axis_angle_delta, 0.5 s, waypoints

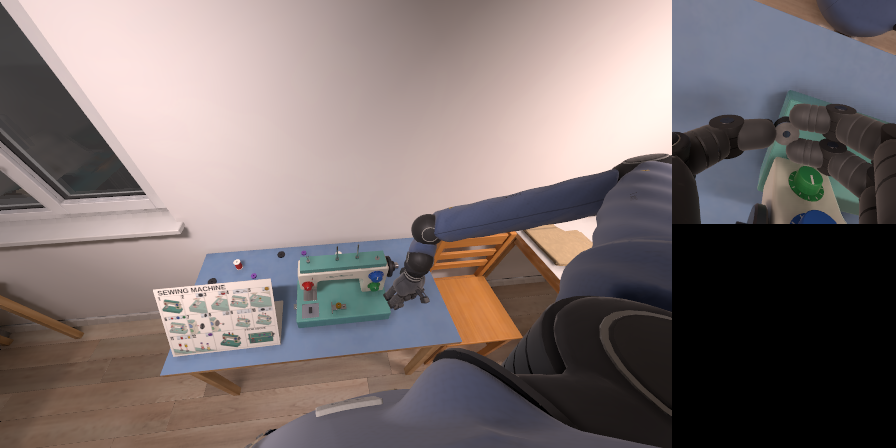R 415 -402 935, -1 1 -100, -1 100 1, 8, tips 0 -18 158, 15 13 160, -15 13 160. Base. Head -20 45. Camera 131 -37 1745, 66 -24 -71, -34 -94 0

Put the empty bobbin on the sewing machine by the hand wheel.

position: 10.6 1.0 13.2; rotation: -0.04 0.09 1.00 17.5; gripper: 0.0; thumb: 0.0 0.3 -0.2; index: 0.0 -0.4 -0.2; middle: 0.0 -0.4 -0.2
base: 0.0 0.0 0.0
